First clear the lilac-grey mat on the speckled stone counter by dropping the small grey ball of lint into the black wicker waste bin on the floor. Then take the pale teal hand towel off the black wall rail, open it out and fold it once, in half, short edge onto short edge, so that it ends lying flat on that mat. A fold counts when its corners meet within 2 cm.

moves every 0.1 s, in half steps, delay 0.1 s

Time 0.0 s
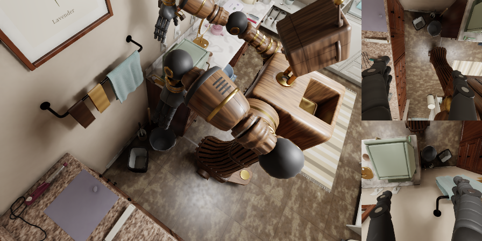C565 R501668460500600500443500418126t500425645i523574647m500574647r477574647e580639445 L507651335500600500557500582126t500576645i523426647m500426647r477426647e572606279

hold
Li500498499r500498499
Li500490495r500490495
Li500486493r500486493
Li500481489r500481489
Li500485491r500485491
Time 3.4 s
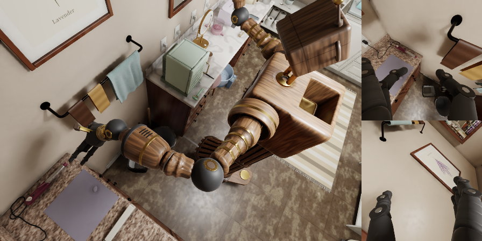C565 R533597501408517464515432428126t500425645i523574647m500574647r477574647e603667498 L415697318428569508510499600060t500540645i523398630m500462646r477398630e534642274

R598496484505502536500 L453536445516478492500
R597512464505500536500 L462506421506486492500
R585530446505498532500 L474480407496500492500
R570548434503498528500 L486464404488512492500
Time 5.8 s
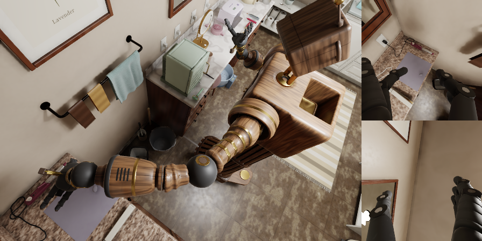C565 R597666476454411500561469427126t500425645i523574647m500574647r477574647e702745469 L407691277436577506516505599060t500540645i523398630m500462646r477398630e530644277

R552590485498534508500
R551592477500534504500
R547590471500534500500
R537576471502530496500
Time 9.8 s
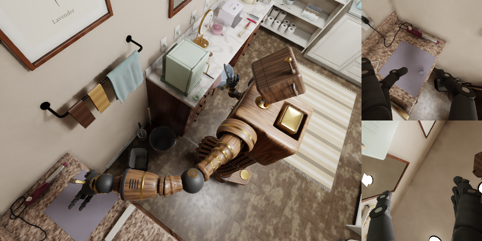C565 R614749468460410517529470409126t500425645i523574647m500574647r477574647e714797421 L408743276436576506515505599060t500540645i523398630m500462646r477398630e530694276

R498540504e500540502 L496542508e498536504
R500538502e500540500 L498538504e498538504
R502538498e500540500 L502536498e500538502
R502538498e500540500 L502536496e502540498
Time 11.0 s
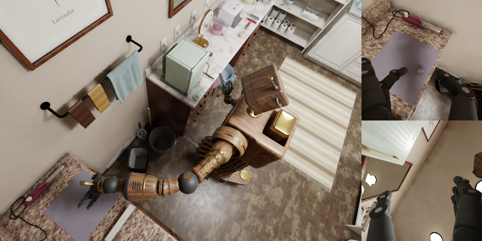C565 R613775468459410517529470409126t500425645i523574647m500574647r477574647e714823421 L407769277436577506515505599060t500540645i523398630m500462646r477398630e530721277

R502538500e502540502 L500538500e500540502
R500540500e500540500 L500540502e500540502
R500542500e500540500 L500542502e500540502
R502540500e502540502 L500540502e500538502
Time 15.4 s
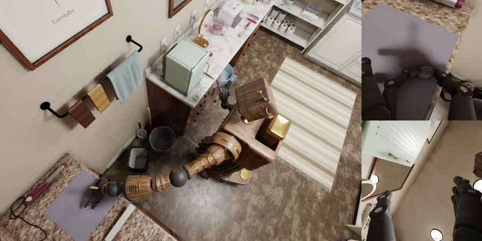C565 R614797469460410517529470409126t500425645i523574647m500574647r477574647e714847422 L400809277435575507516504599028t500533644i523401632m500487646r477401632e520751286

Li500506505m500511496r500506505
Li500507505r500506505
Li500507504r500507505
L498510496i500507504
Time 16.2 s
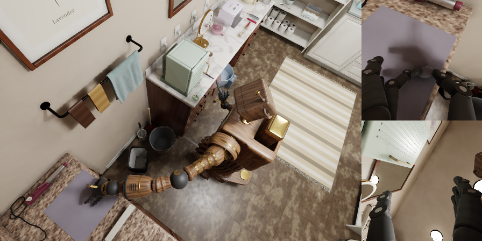C565 R613797468459410517529470409126t500425645i523574647m500574647r477574647e714847422 L401803278436577506515505599025t500531644i523417643m500488645r477411640e523748284

L535436533502502494500t500498500i500499500m500503499r500499499
L535446541500504494500i500496498r500497498
L539450539t500497500i500495497m500504499
L537456531498500500500m500503499r500499499
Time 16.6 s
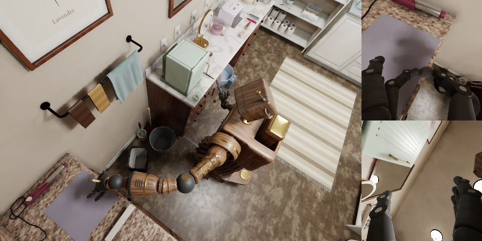C565 R613797469459410517528470409126t500425645i523574647m500574647r477574647e715847422 L409789285439579507517504599026t500531644i523417643m500488645r477410639e530742279

L530470521498498506500i500497498m500504499r500498499
L516484512r500499499
L508496502500500502500i500498499m500505498
hold
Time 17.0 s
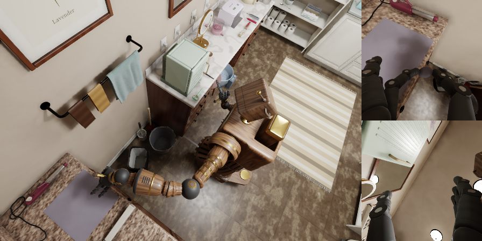C565 R613797468460410517528470409126t500425645i523574647m500574647r477574647e714847422 L414784289436577506516505599026t500531645i523414641m500488646r477409638e536743272

L500500500t500496499r500501501
L500500500
hold
L500500502r500498498
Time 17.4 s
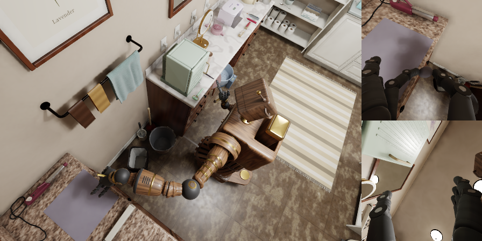C565 R613797468459410517528470409126t500425645i523574647m500574647r477574647e714847422 L414784289436577506516506599025t500531645i523412640m500488646r477409639e536743271

R500500500 L502500514500502502500
L503502534500504502500
L507504554498508504500t500497500r500502501
L512506574498512506500r500504503
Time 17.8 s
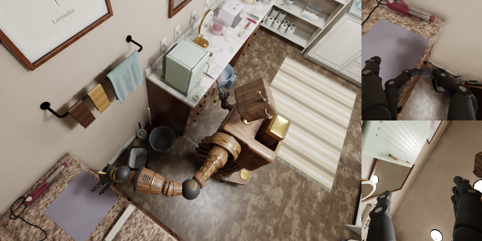C565 R613797468459410517528470409126t500425645i523574647m500574647r477574647e714847422 L415784294436576507518506598025t500531645i523412640m500488646r477408637e536743271

L520508592500516506500
L526510605500518506500
L535512611500520506500
L545514613502522506500t500496499r500499499
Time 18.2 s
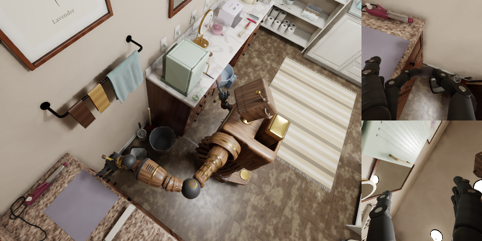C565 R613797469459410517528470409126t500425645i523574647m500574647r477574647e714847422 L419786315433573514529508595026t500531645i523412640m500488646r477411640e536741272

L552514609504522504500t500495499i500501500m500506498r500499499
R498500500 L552516599504520504500t500494499i500503501m500507498r500501500
L550514585504518504500t500494499i500505503m500509497r500504503
L545510567506516502500t500493498i500505503m500510496r500506504
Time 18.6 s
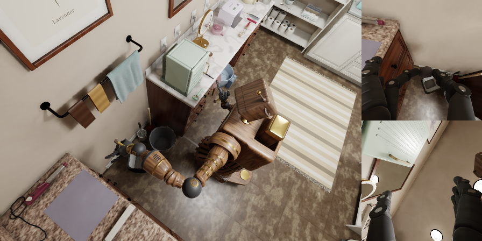C565 R613797469459410517528470409126t500425645i523574647m500574647r477574647e714847422 L430790338434571525543508590025t500530645i523414641m500488646r477412640e537739273

L535508549504512500500t500492498i500505503m500511495r500506503
L521506528502508500500t500497499m500505498r500501500
L510502512i500499499
L502500504i500496498m500504499
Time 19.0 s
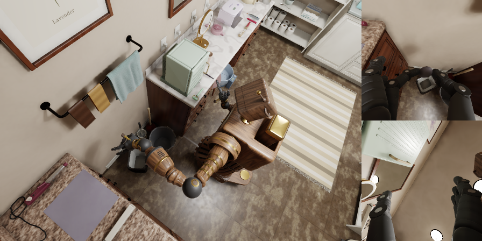C565 R613797469459410517529470409126t500425645i523574647m500574647r477574647e714847422 L436791348435569532549507587024t500530645i523419644m500488646r477417643e538738273

Li500494497r500498499
R500500500 Lr500497498
L500502500
L500520496504500498500
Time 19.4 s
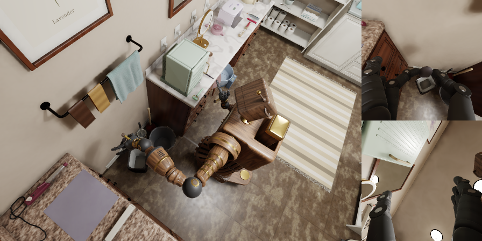C565 R613797468459410517528470409126t500425645i523574647m500574647r477574647e714847422 L437791348435569532550507587025t500530644i523414641m500488646r477414641e538738273

L500544494508502494500t500497500i500498499m500506498
L500572490514502492500
L502592488516500494500
L502588492514500494500
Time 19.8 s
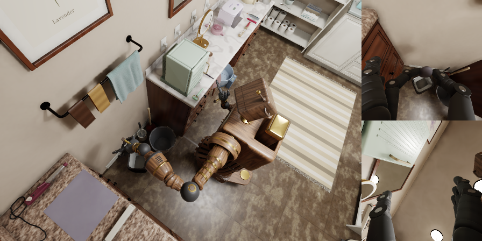C565 R613797468459410517529470409126t500425645i523574647m500574647r477574647e714847422 L437803346438569538550498586025t500531645i523412640m500488646r477413640e536749269

L500576502510502496500
L502568506508502496500
L506580504510502496500
L508596502512502496500
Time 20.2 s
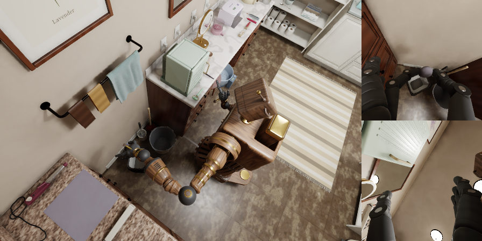C565 R613797469459410517528470409126t500425645i523574647m500574647r477574647e715847422 L437820347441568544551489585025t500531645i523412640m500488646r477413640e535766265

L510604506512502498500
L514602512508502498500t500495499
L521646456445550545500i500501500m500507497r500501501
L520602516506504500500t500494499i500502501m500508497r500503502
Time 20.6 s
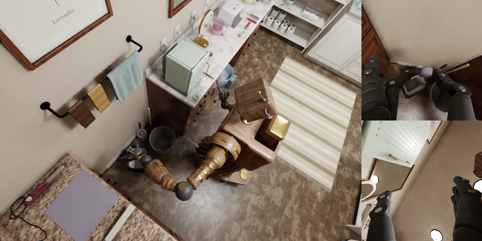C565 R613797469459410517528470409126t500425645i523574647m500574647r477574647e714847422 L439842348443566549554485583025t500531645i523412640m500488646r477413640e530761271

Re500502500 L519610530520492490500t500493498i500504502m500509496r500505503
Re496492494 L517622538514492492500t500496499i500505503m500505498
R502498502 L497638522502492508500i500503502r500502501
L472674499490490520500i500499500r500498499
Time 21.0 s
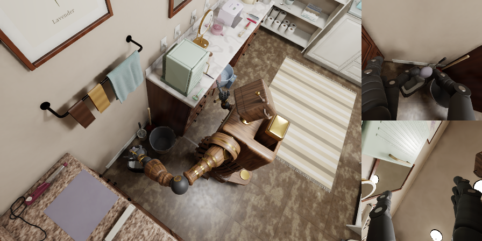C565 R613796468460410517528470409126t500425645i523574647m500574647r477574647e715848422 L444853352449566555559480578024t500530645i523416642m500488646r477417643e524758278

R496502500 L452700483478488524500i500497498r500497498
R496498500e500500502 L448694479472492523500i500497498m500506498r500496498
Re496492496 L464666489474498517500t500495499i500499499m500507497r500498499
Re492480490 L476644503486504510500i500502501m500508497r500501501
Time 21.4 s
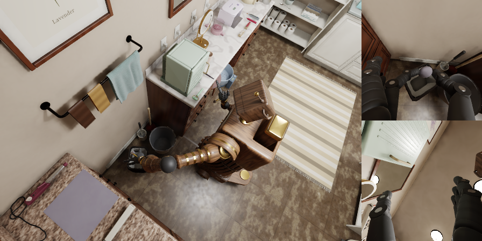C565 R613797469459410517528470409126t500425645i523574647m500574647r477574647e715850423 L439881349442569544557496582024t500530645i523414641m500488646r477413641e509763306

Re494482488 L482676514488506506500i500504502m500507497r500504502
Re494482488 L481720526488508504500t500497499i500502501m500505498r500502501
R500500500e496482492 L479762546486512502500i500499499r500500499
Re496482494 L466792563492512502500i500497498r500497498
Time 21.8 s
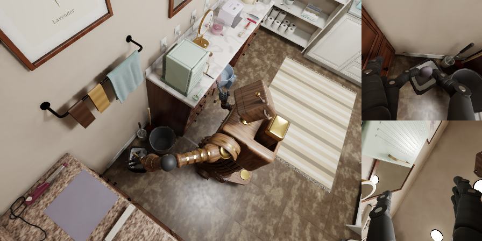C565 R613797468459410517529470409126t500425645i523574647m500574647r477574647e715849423 L443884346444574537556502583024t500530645i523416642m500488646r477416642e508763308

R502500502e496482496 L466826583492514502500
Re496482496 L458858597494514500500i500497499
Re496482496 L441874605496512500500r500498499
Re494482494 L441890611496512498500
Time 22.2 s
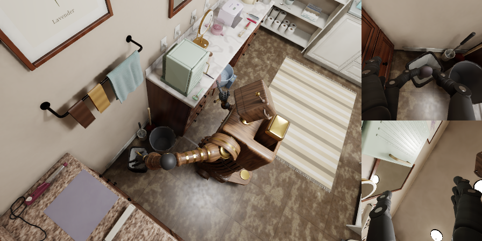C565 R613797468459410518528469409126t500425645i523574647m500574647r477574647e715849423 L449888348448578534559504581024t500530644i523412640m500488646r477413641e508763310

Re494482494 L416884602
Re494484494 L402880594
Re494484494 L402880594
Re494484494
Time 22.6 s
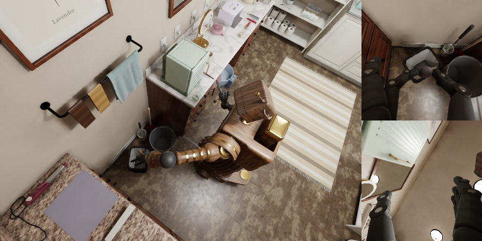C565 R613797468459410518528469409126t500425645i523574647m500574647r477574647e715849423 L454889350451581532560504580024t500530644i523412640m500488646r477412640e507762312

Re494484494
Re494484494
Re494484494
R500500500500500500500 L500500500500500500500
hold
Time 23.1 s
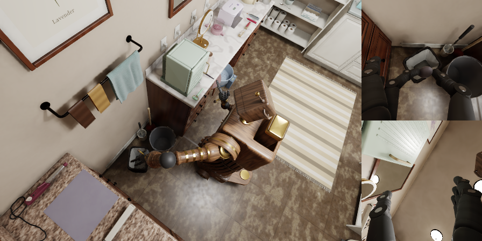C565 R613797468459410518528469409126t500425645i523574647m500574647r477574647e715849423 L454889350451581532560504580024t500530644i523412640m500488646r477412640e507762312

hold
R500498500
L502492496
L502492498
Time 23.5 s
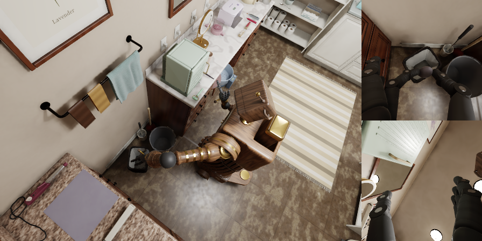C565 R614797468459410518528469409126t500425645i523574647m500574647r477574647e716849423 L454889350451581532560504580024t500530644i523412640m500488646r477412640e507762312

L492486500500504498500
R500500500 L486468496500508496500
L486450488500512494500
L492440482500516492500
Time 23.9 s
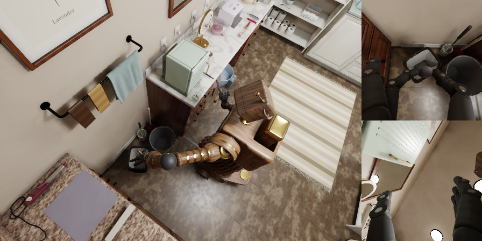C565 R613797469459410518528469409126t500425645i523574647m500574647r477574647e715849423 L452885349453582533562504578024t500530644i523412640m500488646r477412640e509760308

L494440480502518492500
L500452478500516494500
L505466472498512496500
L509472468498510496500
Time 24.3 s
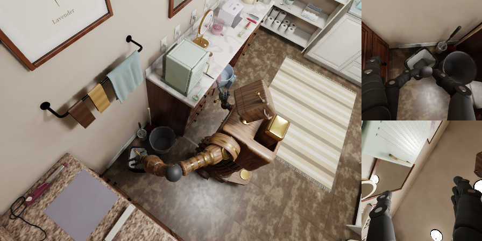C565 R613797468459410518528469409126t500425645i523574647m500574647r477574647e715849423 L451874345462584539571500570024t500530644i523412640m500488646r477412640e516757292

L513488460498510498500
L517512446496508500500
L523538441498502502500
L531558443502498502500
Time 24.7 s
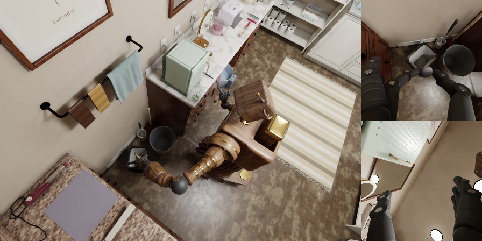C565 R613797468459410518528469409126t500425645i523574647m500574647r477574647e715849423 L454872336466585540576500565024t500530644i523412640m500488646r477412640e525764276

L533562451
L529552465502496502500e545570461
L520536483e508516492
L508516496e482476516
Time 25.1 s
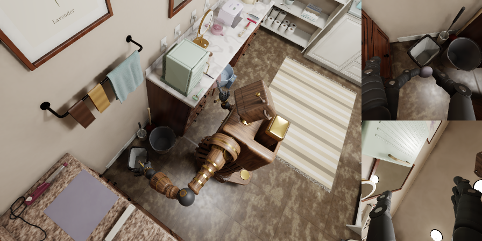C565 R613797468459410517528469409126t500425645i523574647m500574647r477574647e715849423 L461884325464584540575500566024t500530644i523412640m500488646r477412640e537782263

Le480476515
L500498502
L504498498
hold
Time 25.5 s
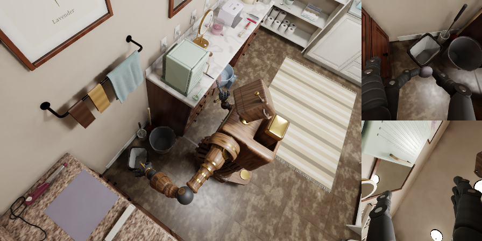C565 R614797469459410518528469409126t500425645i523574647m500574647r477574647e716849423 L461886325464584540575500567024t500530644i523412640m500488646r477412640e534778265

Le518526484
hold
hold
hold
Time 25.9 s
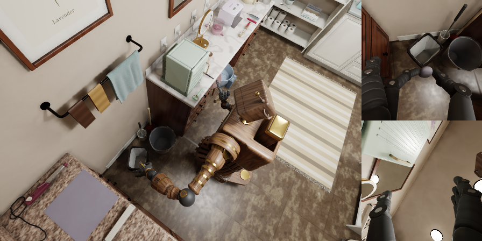C565 R613797468459410518528469409126t500425645i523574647m500574647r477574647e715850423 L462886325464584540574500567024t500530644i523412640m500488646r477412640e537782263

hold
R502500500
L502498502e494490506
Le492488506
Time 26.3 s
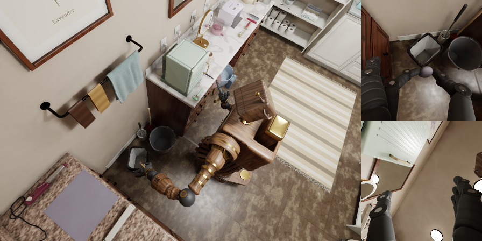C565 R613797468459410518528469409126t500425645i523574647m500574647r477574647e715849423 L462886325464584540574500567024t500530644i523412640m500488646r477412640e537782263

Le496494504
Le498500502
Le500500500
L500500500e500502500
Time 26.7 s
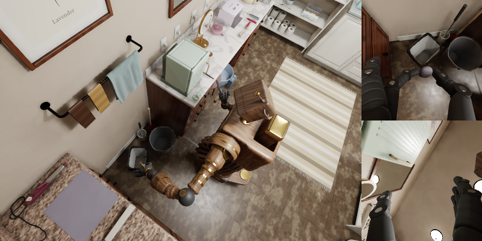C565 R613797468459410518528469409126t500425645i523574647m500574647r477574647e715849423 L462886325464584540574500567024t500530644i523412640m500488646r477412640e536780264

hold
L504504498502498498500
L526530491506492494500
L554558479510486488500e520526486
L571572474510486486500
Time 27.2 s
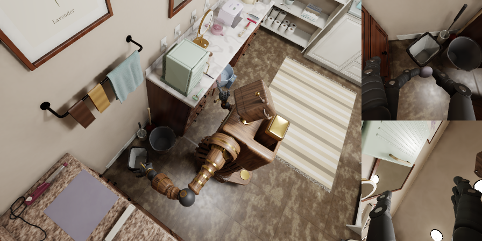C565 R613797469459410518528469409126t500425645i523574647m500574647r477574647e715849423 L464889324464584541573497569024t500530644i523412640m500488646r477412640e537783263

L571570476508488488500
L546544487506492494500
L516514496
hold
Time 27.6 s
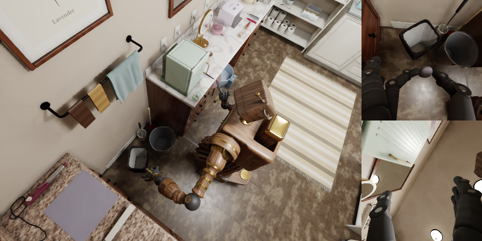C565 R613797468459410518528469409126t500425645i523574647m500574647r477574647e715849423 L477902320467584544566487574024t500530644i523412640m500488646r477412640e546794258

L500500500
hold
hold
L504508502502500502500
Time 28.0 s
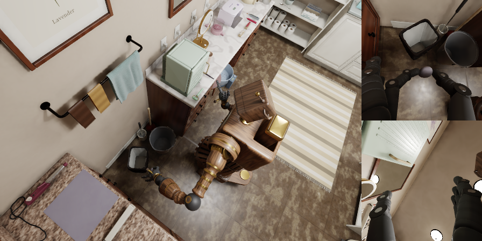C565 R613797468459410518528469409126t500425645i523574647m500574647r477574647e715849423 L478902320467584543566487574024t500530644i523412640m500488646r477412640e547794258

L508520506502502506500
L500532512504500512500
L488538518504498516500
L473540525502498518500
